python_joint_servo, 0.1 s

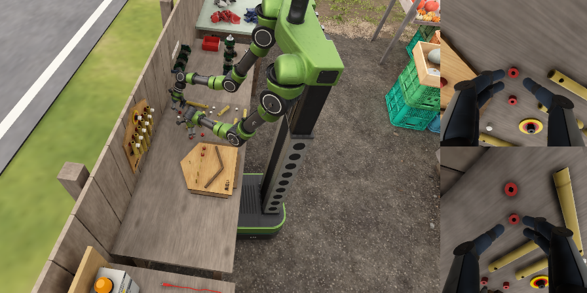R joints 25 17 64 38 -74 96, 556 -378 850, -3 -3 -100, -64 -77 4, 30, tips 0 -24 145, 12 23 147, -12 23 147. L joints -41 19 61 26 -51 135, 466 -158 850, -1 4 -100, 27 -96 -5, 30, tips 0 24 145, 12 -23 146, -12 -23 146. Torso joints 773. Base. Camera 346 1009 2225, -4 -61 -79, -100 1 4
right.servo_j([0.438, 0.303, 1.109, 0.662, -1.290, 1.672])
right.gripper.move(0.030)
right.move_thumb(0.000, -0.024, 0.145)
right.move_index(0.012, 0.023, 0.147)
right.move_middle(-0.012, 0.023, 0.147)
left.servo_j([-0.716, 0.328, 1.073, 0.447, -0.883, 2.363])
left.gripper.move(0.030)
left.move_thumb(0.000, 0.024, 0.145)
left.move_index(0.012, -0.023, 0.146)
left.move_middle(-0.012, -0.023, 0.146)
torso.move(0.773)
base.move(0.000, 0.000, 0.000)

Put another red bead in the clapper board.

left.servo_j([-0.714, 0.338, 1.033, 0.459, -0.857, 2.344])
left.move_thumb(0.000, 0.024, 0.146)
left.move_index(0.012, -0.023, 0.147)
left.move_middle(-0.012, -0.023, 0.147)
